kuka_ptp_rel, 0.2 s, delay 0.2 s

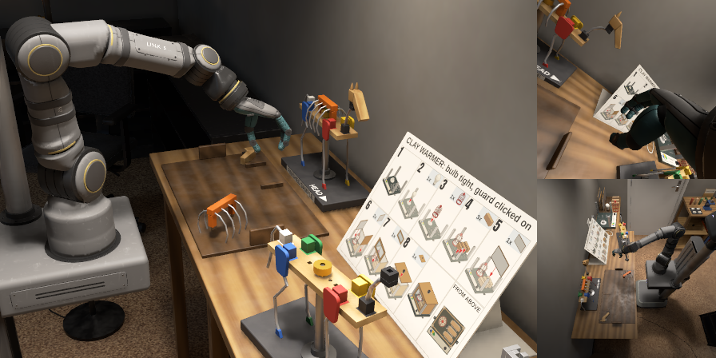R joints -48 -19 -37 126 -58 42 62, 451 -22 246, 11 -13 -99, 93 -33 15, 36, tips 13 15 104, 20 64 105, 5 64 105. Torso joints 576. Base. Camera 56 -1163 761, 29 85 -44, 95 -33 0

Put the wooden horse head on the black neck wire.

PTP_REL {A1 0.02, A2 -0.01, A3 -0.14, A4 -0.01, A5 0.05, A6 -0.10, A7 -0.14}
GRIP(36.7)
SET_base({forward 3.9, left 19.9, turn_left -0.02})
